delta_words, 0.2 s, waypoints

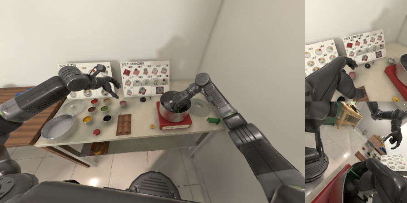R 151 497 391, -9 100 -1, -95 -9 -29, 0, tips 15 39 124, 23 55 125, 5 51 124, -10 43 56, -22 42 51. L -197 379 433, 47 88 7, 14 0 -99, 72, tips 15 -3 124, 24 -90 125, 7 -90 125, -10 -40 66, -22 -39 59. Base. Head 7 47. Camera 662, 0 73 68, 100 0 0

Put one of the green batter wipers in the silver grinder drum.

R down 15 tipaway 0t499518493i499493498m500490495r500500500l501500501 L away 1 tipaway 0 close 1t500500500i500500500m500499500r500500500l500500500 B500500500
